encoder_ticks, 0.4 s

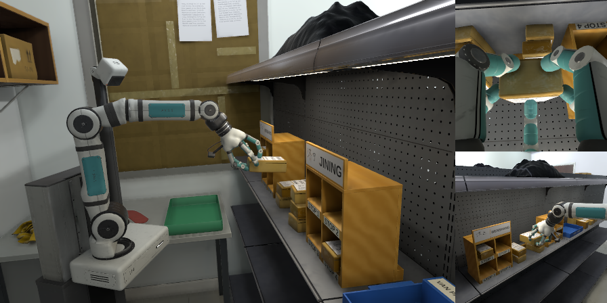R joints -33 -11 105 -5 50 -23, 510 273 199, 53 27 -81, 38 77 51, 62, tips 0 -35 145, 32 -12 144, 27 36 147, -22 29 145, -42 -16 147. Torso joints 621. Base. Camera 786 -820 479, -31 93 -21, 95 31 -6
1675,1922,3244,1996,2614,1782,62,0,-35,145,32,-12,144,27,36,147,-22,29,145,-42,-16,147,621,0,0,2048

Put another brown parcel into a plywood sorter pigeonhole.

1517,1886,3272,1913,2641,1919,47,0,-31,144,29,-7,143,15,23,141,-16,22,142,-26,-6,141,621,0,0,2048
